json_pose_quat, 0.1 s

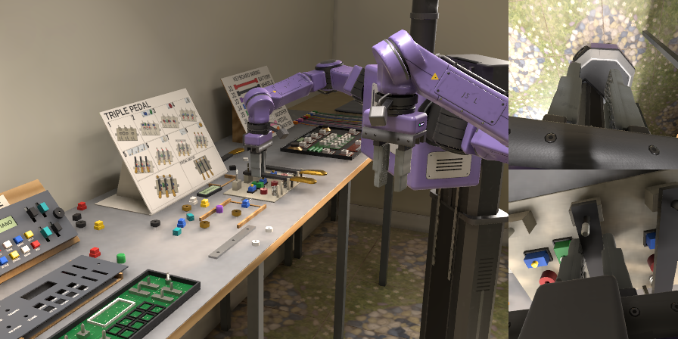R 376 -353 42, 0 0 -100, -61 -79 0, 21. L 309 441 264, 0 0 -100, 61 -79 0, 27. Base. Camera 736 1379 597, -19 -94 -30, -98 20 0
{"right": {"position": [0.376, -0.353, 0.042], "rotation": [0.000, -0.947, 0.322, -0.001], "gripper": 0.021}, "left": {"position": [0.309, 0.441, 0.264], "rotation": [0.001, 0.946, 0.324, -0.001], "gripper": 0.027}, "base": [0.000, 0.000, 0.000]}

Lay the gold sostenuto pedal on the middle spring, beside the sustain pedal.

{"right": {"position": [0.376, -0.352, 0.042], "gripper": 0.031}, "left": {"position": [0.308, 0.441, 0.265]}}
